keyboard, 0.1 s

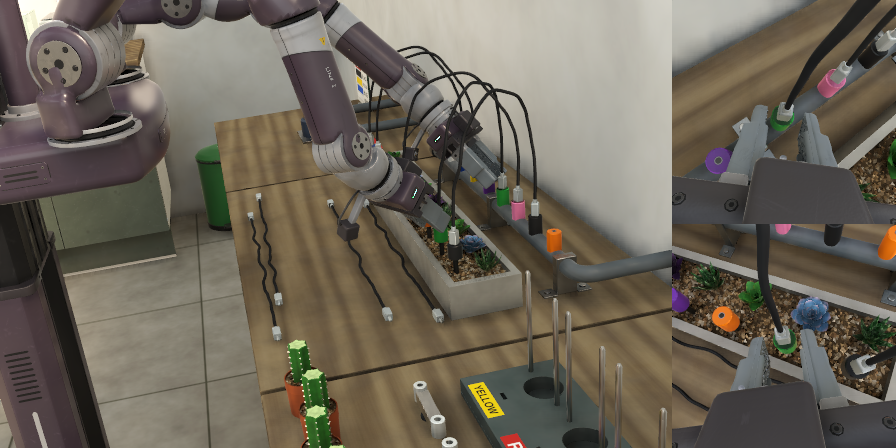R 90 473 1150, 54 71 46, 65 -1 -76, 30. L 217 482 1339, 58 71 -40, -56 0 -83, 30. Base. Camera 589, -5 37 93, 99 12 0

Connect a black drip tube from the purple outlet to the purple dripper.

R> a8 r8 s5 k1 L> a8 r9 w7 j1
